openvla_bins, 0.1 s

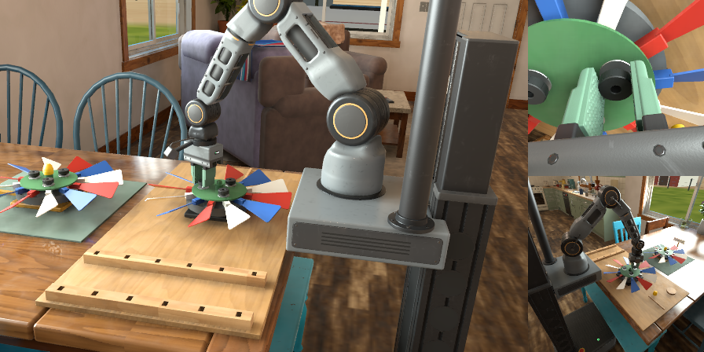R -163 9 1372, -4 94 35, -79 -24 56, 27. Base. Camera 1353, 4 -94 -35

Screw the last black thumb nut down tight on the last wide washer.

128 128 128 126 168 143 0 128 128 128
